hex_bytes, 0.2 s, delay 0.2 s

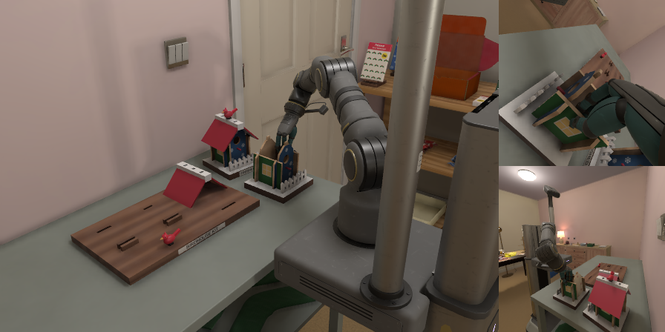R 91 586 1270, -5 100 2, -64 -2 -77, 0, tips 13 32 104, 18 44 105, 4 44 104. Base. Camera 688, -1 45 90, 100 3 0

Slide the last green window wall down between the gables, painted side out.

7FB8008367F2840803FFF800800800800800800800800800800800800
